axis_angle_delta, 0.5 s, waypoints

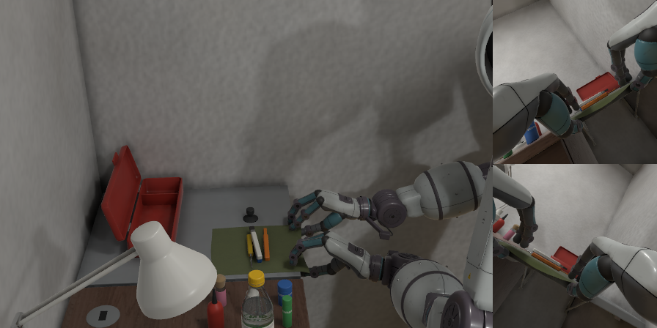R 529 -64 12, 77 35 -54, 49 22 84, 11, tips 22 35 154, 30 65 155, 6 68 155. L 470 89 7, 84 12 -53, -52 -6 -85, 24, tips 22 -34 153, 30 -78 154, 6 -79 154. Base. Camera 69 1449 1043, 32 -82 -47, -94 -35 -4

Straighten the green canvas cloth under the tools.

right position: -0.3 -0.1 -0.2; rotation: -0.55 0.80 0.25 0.4; gripper: 0.0; thumb: 0.1 2.0 -0.5; index: -0.1 -1.5 -0.6; middle: 0.1 -0.9 -0.3
left position: -0.4 -0.1 0.4; gripper: 0.9; thumb: 0.0 -0.8 0.0; index: 0.0 0.9 0.0; middle: 0.0 0.7 0.0
base: 0.0 0.0 0.0
